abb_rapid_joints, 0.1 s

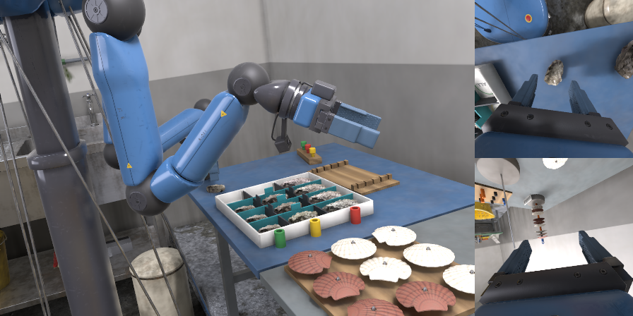R joints 32 -6 142 1 -72 0, 459 -452 327, 77 -47 -43, 52 85 0, 94. L joints 26 -18 126 0 -108 -38, 293 319 65, 0 0 -100, 21 98 0, 62. Torso joints 697. Base. Camera 104 -1099 501, 18 95 -26, 97 -22 -13
T_ROB_R: MoveAbsJ [32.3,-5.8,142.5,0.7,-71.9,-0.4], vmax, fine, tool0;
T_ROB_R: g_MoveTo 94.0;
T_ROB_L: MoveAbsJ [25.9,-18.1,126.3,0.0,-108.0,-37.9], vmax, fine, tool0;
T_ROB_L: g_MoveTo 62.4;
Set_torso [697.1];
Set_base [0.0,0.0,0.0];

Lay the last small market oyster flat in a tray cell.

T_ROB_L: MoveAbsJ [26.1,-18.5,124.9,0.0,-106.2,-38.6], vmax, fine, tool0;
Set_base [-0.2,0.0,0.0];
